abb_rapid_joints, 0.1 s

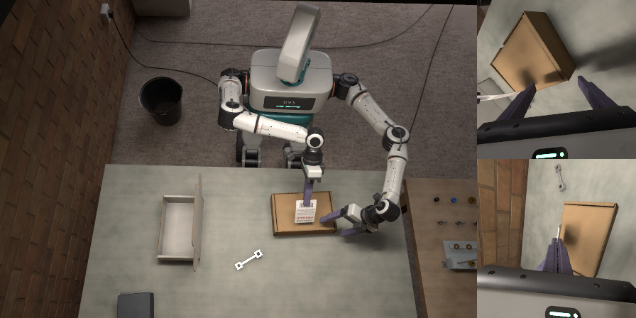R joints 124 1 -98 83 -95 81 -11, 548 67 202, 64 1 -77, -76 -7 -64, 0. L joints 103 33 -98 51 -54 84 -1, 616 189 101, 5 -50 -87, 34 82 -45, 100. Torso joints 205. Base. Camera 941 -176 1518, -39 -1 -92, -5 100 1
T_ROB_R: MoveAbsJ [123.7,1.1,-97.6,83.1,-95.4,81.1,-11.0], vmax, fine, tool0;
T_ROB_R: g_MoveTo 0.0;
T_ROB_L: MoveAbsJ [103.1,32.6,-97.8,51.2,-53.7,84.1,-0.7], vmax, fine, tool0;
T_ROB_L: g_MoveTo 100.3;
Set_torso [204.7];
Set_base [0.0,0.0,0.0];

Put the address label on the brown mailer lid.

T_ROB_R: MoveAbsJ [122.1,1.2,-99.1,85.6,-97.3,79.8,-8.2], vmax, fine, tool0;
